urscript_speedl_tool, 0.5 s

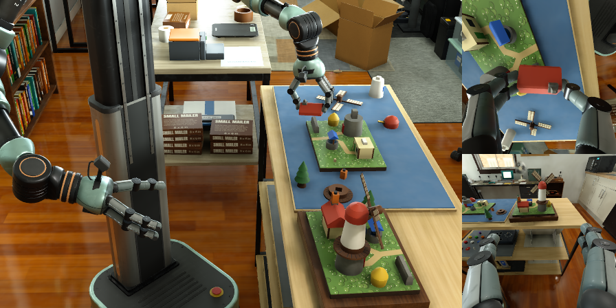R -145 672 872, 96 29 2, 4 -3 -100, 126, tips 0 -75 146, 12 74 147, -12 74 147. L 237 755 1458, 15 99 -5, -91 16 39, 61, tips 0 40 145, 12 -38 147, -12 -38 147. Base. Camera 862, 0 53 85, 100 0 0

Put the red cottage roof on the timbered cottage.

speedl(in_tool([0.000, 0.000, 0.000, 0.00, 0.00, 0.00]), a=5) # right
rq_move(0) # right
set_thumb([0.000, 0.000, 0.000]) # right
set_index([0.000, 0.000, 0.000]) # right
set_middle([0.000, 0.000, 0.000]) # right
speedl(in_tool([0.046, -0.053, 0.005, 0.00, 0.03, -0.72]), a=5) # left
rq_move(162) # left
set_thumb([0.000, 0.000, 0.000]) # left
set_index([0.000, 0.000, 0.000]) # left
set_middle([0.000, 0.000, 0.000]) # left
set_base([0.000, 0.000, 0.000])
